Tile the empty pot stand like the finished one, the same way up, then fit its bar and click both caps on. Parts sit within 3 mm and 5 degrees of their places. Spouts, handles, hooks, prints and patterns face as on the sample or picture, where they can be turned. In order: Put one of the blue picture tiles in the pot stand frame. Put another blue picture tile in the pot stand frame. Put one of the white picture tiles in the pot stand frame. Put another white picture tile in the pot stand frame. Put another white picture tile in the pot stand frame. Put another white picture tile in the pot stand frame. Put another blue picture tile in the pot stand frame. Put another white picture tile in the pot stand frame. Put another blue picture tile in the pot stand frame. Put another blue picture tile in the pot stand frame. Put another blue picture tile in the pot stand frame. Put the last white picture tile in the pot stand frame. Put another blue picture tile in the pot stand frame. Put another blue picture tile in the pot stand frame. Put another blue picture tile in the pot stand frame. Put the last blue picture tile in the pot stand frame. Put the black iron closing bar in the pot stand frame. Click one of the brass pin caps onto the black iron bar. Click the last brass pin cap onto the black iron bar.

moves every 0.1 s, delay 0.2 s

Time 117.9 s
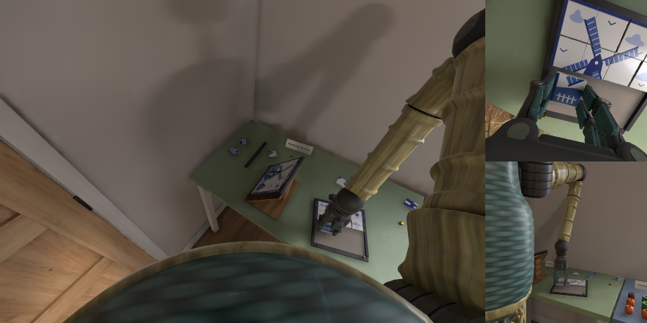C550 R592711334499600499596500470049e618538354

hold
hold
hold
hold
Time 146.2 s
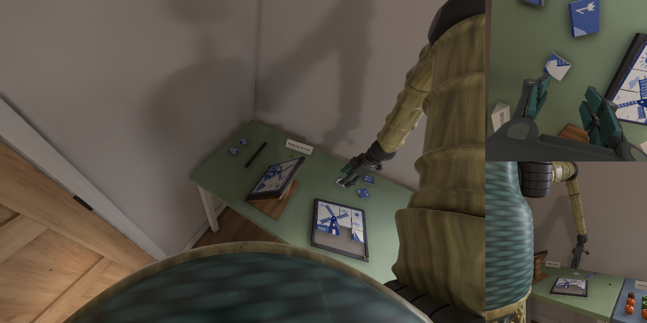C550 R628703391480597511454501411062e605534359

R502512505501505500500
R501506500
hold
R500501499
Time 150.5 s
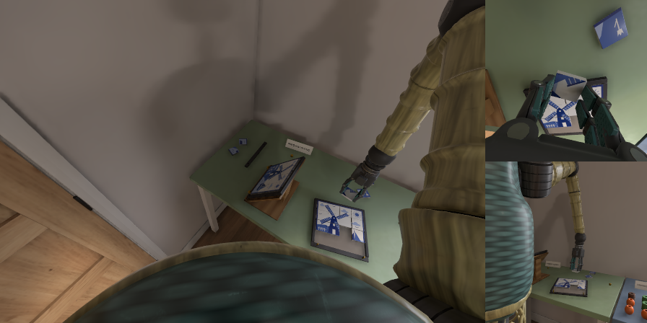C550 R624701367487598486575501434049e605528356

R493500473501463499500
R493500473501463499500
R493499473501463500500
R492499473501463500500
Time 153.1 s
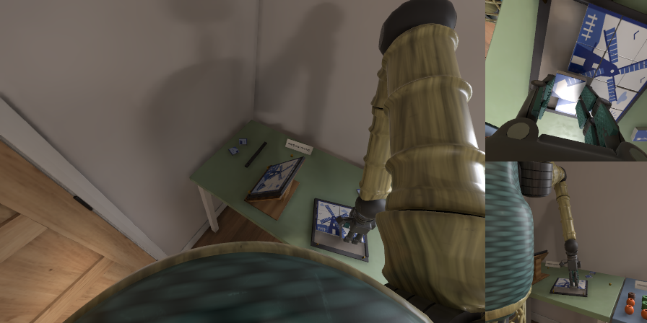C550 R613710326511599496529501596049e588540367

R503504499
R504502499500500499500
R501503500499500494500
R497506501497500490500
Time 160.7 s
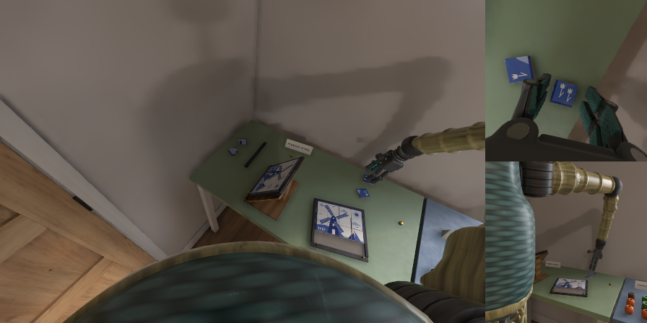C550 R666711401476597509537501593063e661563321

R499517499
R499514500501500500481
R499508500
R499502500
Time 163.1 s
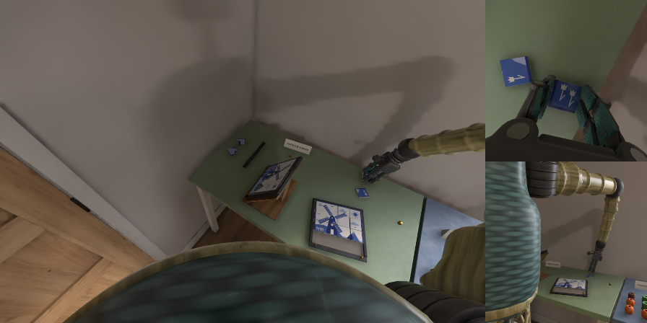C550 R661712400475596511541500591049e657561320

R476477477499511499500
R469482471499515500500
R463488464499519500500
R458493459500522500500
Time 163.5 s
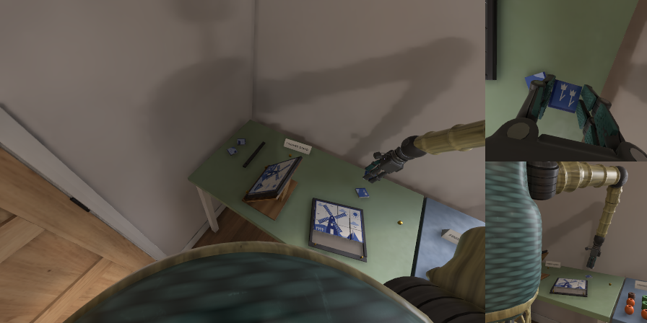C550 R651702390478596514556500583049e655544315

R456497457500523500500
R455500456499523500500
R455501456499523500500
R456502456499523500500
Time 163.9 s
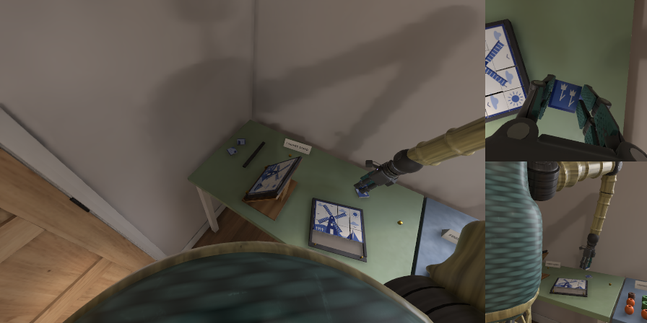C550 R635700375483596521578500563049e647531318

R457503456499523501500
R459503456500523501500
R460503457500523501500
R462504457499523501500
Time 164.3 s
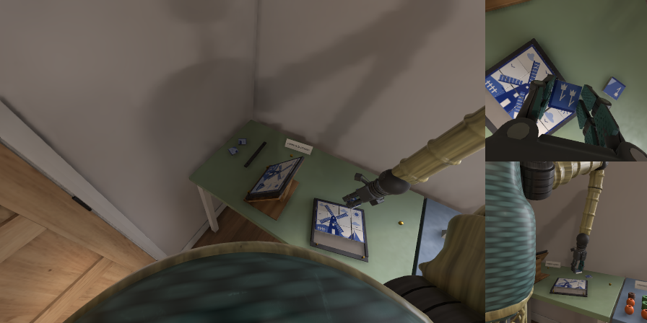C550 R620699356492597524595500532049e642524328

R461505458499523501500
R458505458500523501500
R459506460500521500500
R464510465499517500500e509539509
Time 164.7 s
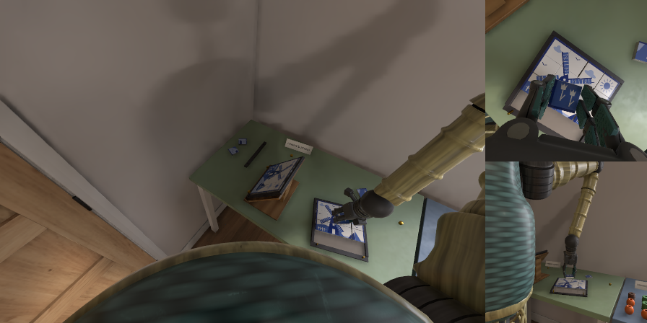C550 R603701338500597525600500497049e636529335

R473514474499513501500e511539506
R484517483500509502500
R493515491500504501500
R497509496
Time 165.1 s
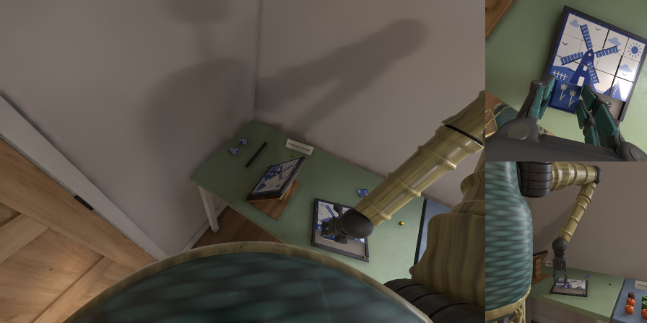C550 R590705325507597524596500473049e640544340

R497503499500500500500
hold
hold
hold
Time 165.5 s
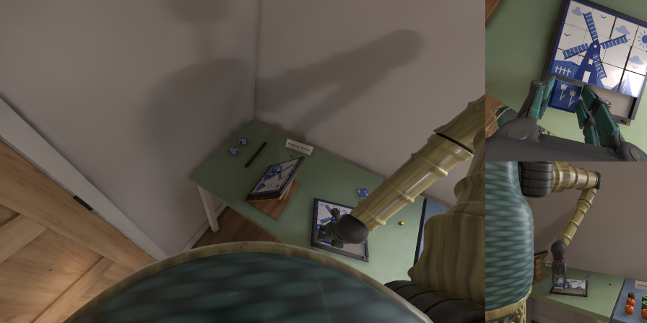C550 R589709324507597524596500471049e641551342

hold
hold
hold
R501500500
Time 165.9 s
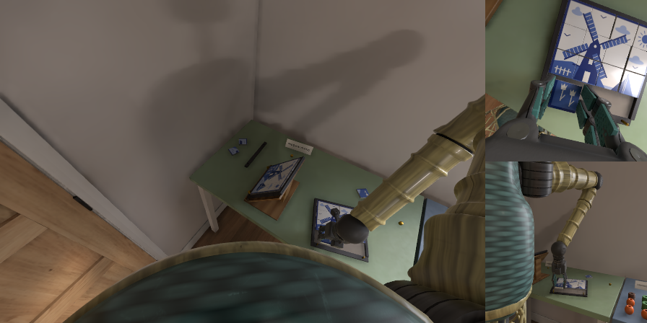C550 R589709324507597524596501471049e641551341

R502500500
R501500500500501500500
hold
hold
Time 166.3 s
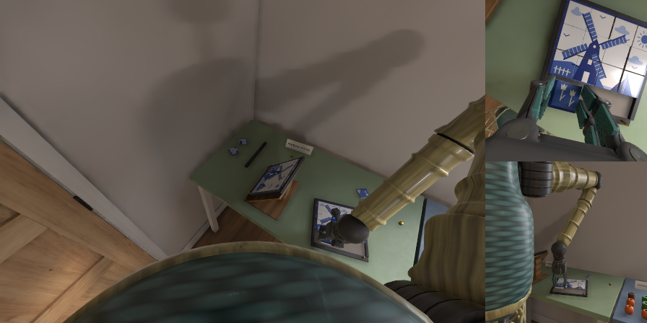C550 R589709324507597524595501470049e641551341

hold
hold
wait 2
R499505500501499500500
R498510501
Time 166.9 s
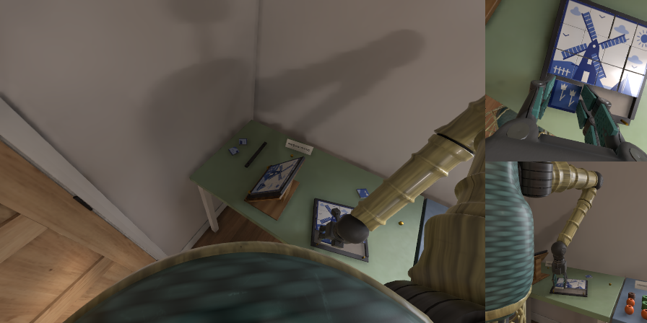C550 R589709324507597524595501470049e641551341

R499510502
R500508502
R500505503
R500504503
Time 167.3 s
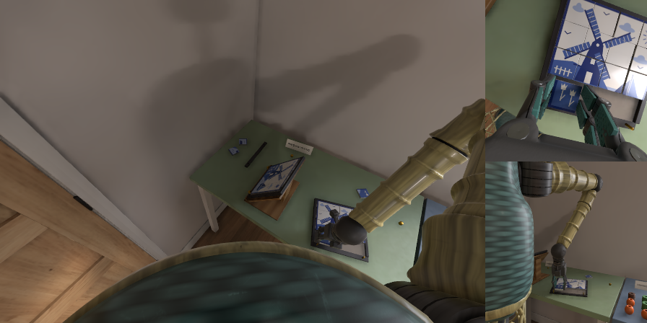C550 R589712324507597524596501471049e641555342

R500503502
R500502501500500500510
R500501500500500500507
hold
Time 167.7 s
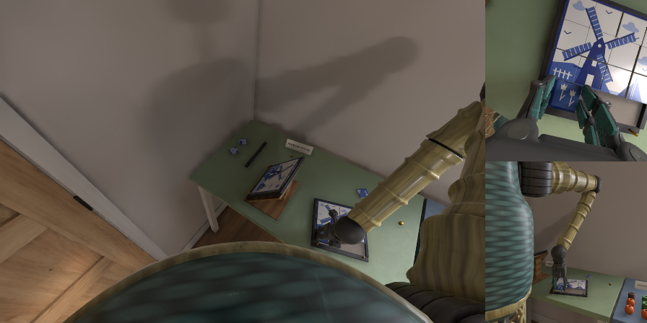C550 R590715325507597524596501471049e641557343

hold
R499499500500499501500
R501496500502497507500
R503494498503496514500
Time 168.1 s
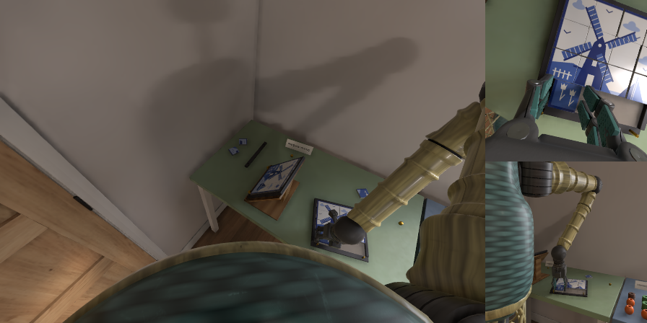C550 R590715325506597524596501471056e641557343

R503496494497497516500
R499499494491498513500
R492500500492499507500
R487500502
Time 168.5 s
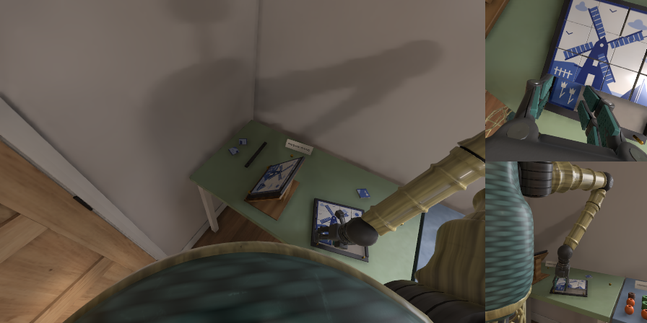C550 R589714325487597523595519475056e652553330

R487500501
R489500500
R494500502500500501500
R498501502
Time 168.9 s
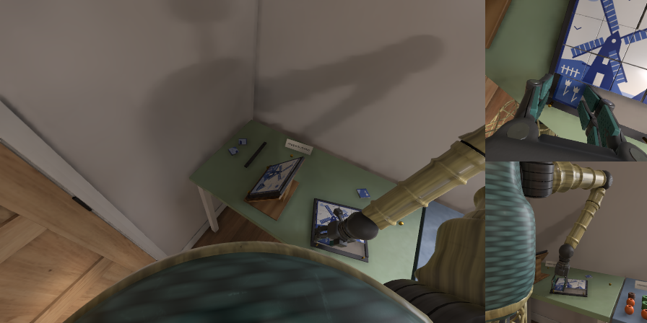C550 R586713324484597518594520474056e650553332

hold
hold
hold
R500498500
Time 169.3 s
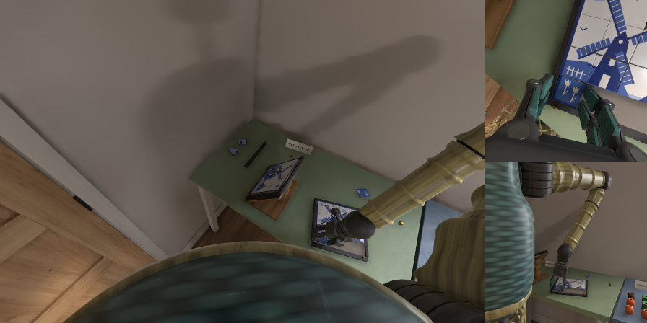C550 R584714325483597518594521474056e650553332

R502498499
R503496499
R502492501
R501484506500501500500
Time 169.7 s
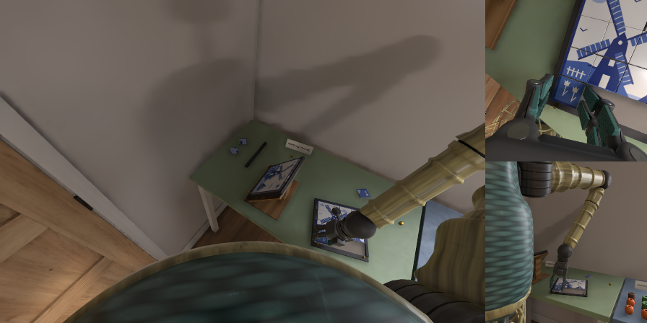C550 R585713325483597518594521474056e651552332

R501477512499502500507
R503471524498505499500
R506470536498507499500
R508472547497509499500
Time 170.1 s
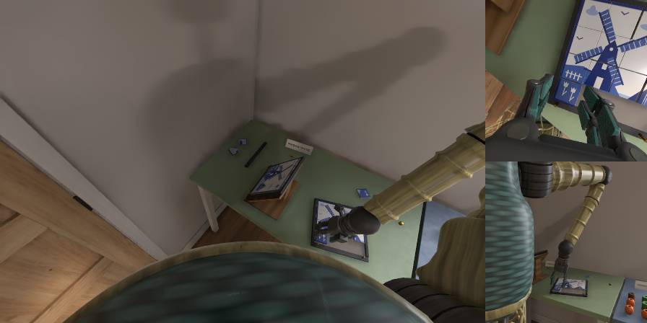C550 R586707327483597517594521473058e649544331

R509476555497510500500
R510480560497511500500
R511482561496511500500
R511484562496512500500
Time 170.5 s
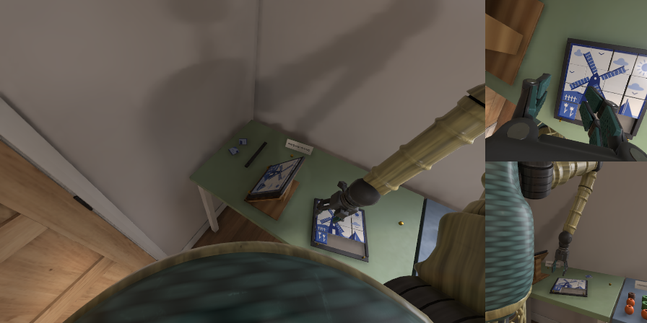C550 R590696346486598515590519460063e635525336

R509485563496512500500
R505485561496512500500
R500485561497512500500
R493487560497512501500e436500525
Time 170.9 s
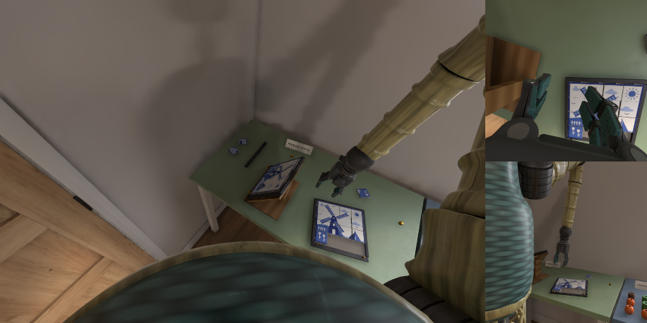C550 R596688376488599510580516442063e605513348

R484490558496512501500e432507525
R472492555496512501500e432511523
R464495549496513501500e435514519
R456496543497513502500e438516515
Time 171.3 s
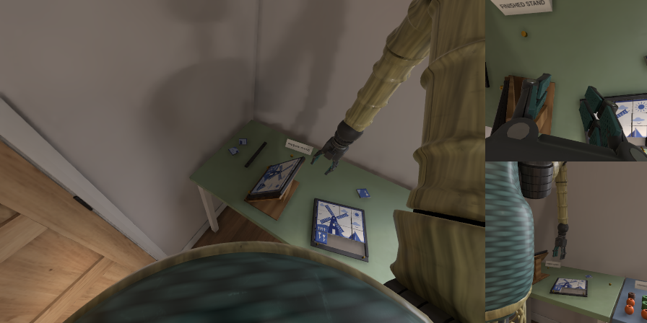C550 R594684399488599507569513429063e584514356

R451498539497512502500e442517511
R447499537497511502500e446518508
R446500535497511502500e450519506
R446501535497511502500e454521505
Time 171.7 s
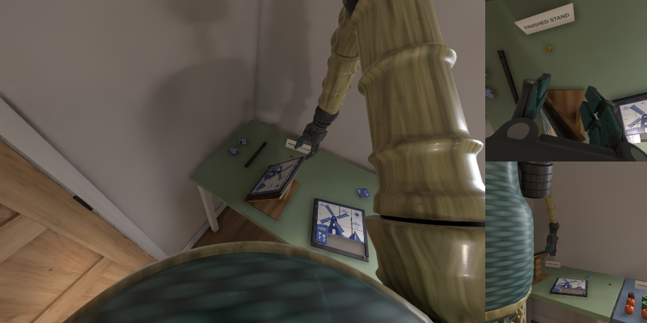C550 R574682421487599503552509415063e550523364

R447501535498511503500e459523504
R447503534498511503500e464526504
R447505534497511503500
R448509534497511503500
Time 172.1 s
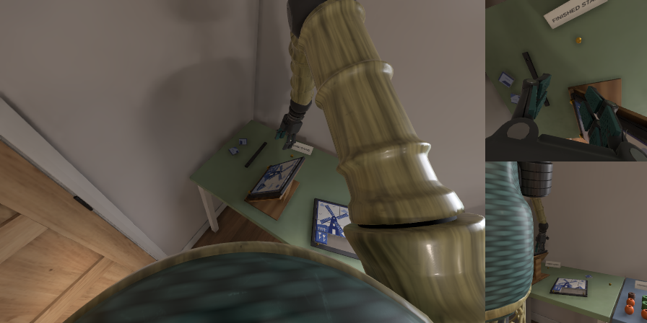C550 R551682437484599500537506407063e531533366

R448513535498511503500
R450516534498511504500
R451519534498511504500
R454524532499511504500
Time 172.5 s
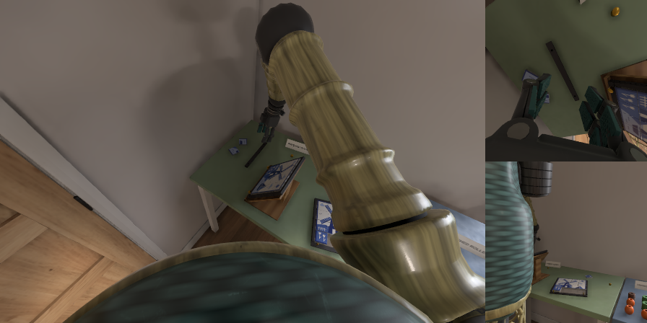C550 R529687452481598498521503402063e521549369

R457528530499510503500
R465530526500509503500
R472530522500507503500
R482527515500505502500
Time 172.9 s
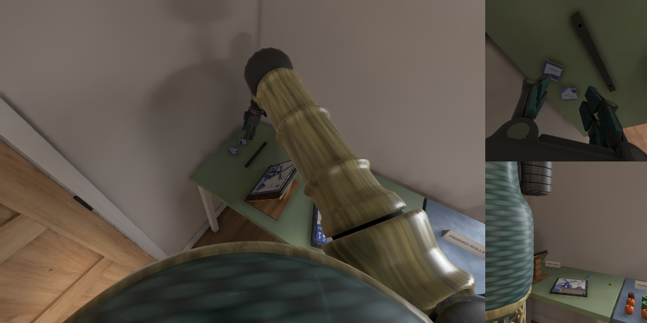C550 R509697466476597498505500400063e518572371

R491522509501503501500
R498514504
R501507502501501501500
R501503501
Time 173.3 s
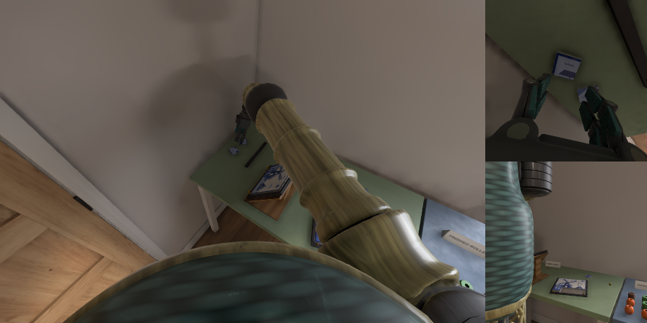C550 R502707471474597499499499400063e519586371

hold
hold
hold
hold
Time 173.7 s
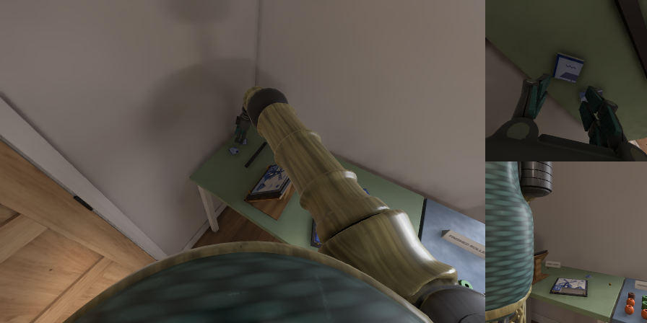C550 R502710472473596500498499400063e520589371

hold
R501500500
R501500500
hold
hold
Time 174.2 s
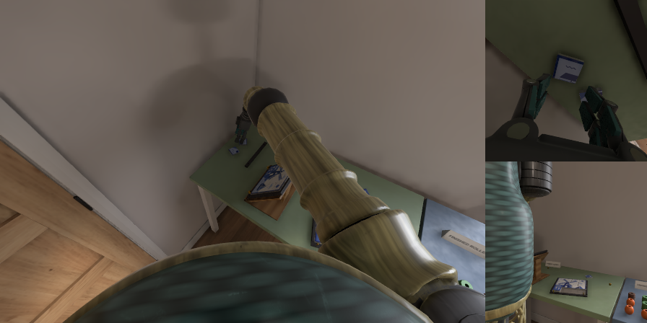C550 R502710472474596500498500400063e520589371

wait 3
R506506502500500499500
R512514505501501498500
R511520504
R505518502500501500481
R501512501
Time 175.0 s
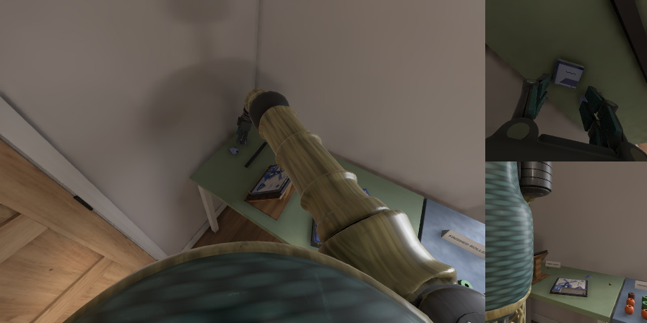C550 R505714474475597501498500400063e523595371

hold
R500500500
hold
R500500500500500500494
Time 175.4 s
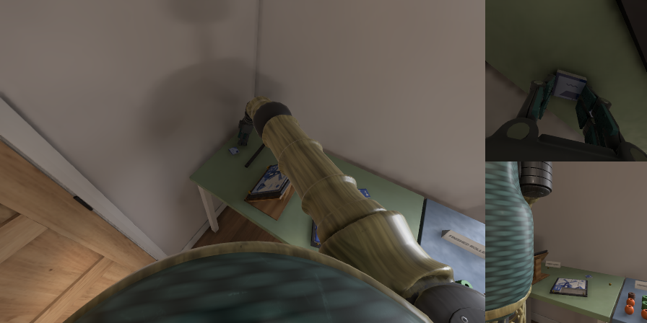C550 R506718474475597501497500400049e525599371

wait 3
R500497500
R500492500
R503483498500498500500e492479500
R507476494500494500500
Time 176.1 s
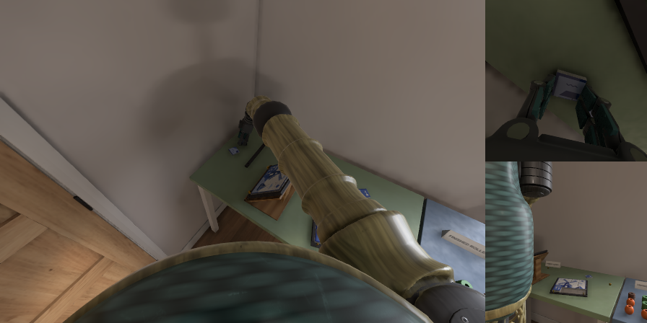C550 R506716474475597501497500400049e524597371

R515470490500488499500
R525469484500482499500
R535475477500474500500
R543483471500468500500
